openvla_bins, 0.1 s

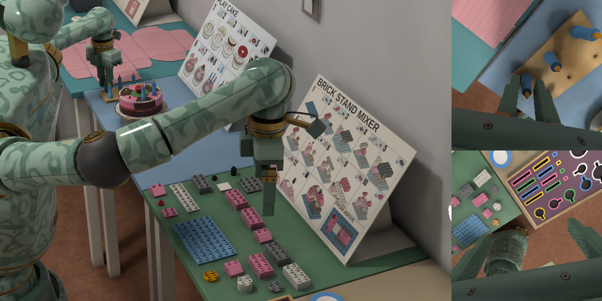R 68 69 1330, -1 86 51, 6 51 -86, 110. L -378 -211 2377, 0 86 50, 80 30 -51, 21. Base. Camera 1081, 1 -86 -51

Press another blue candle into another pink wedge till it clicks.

128 128 128 128 128 128 255 128 128 128 128 128 128 1 128 128 128
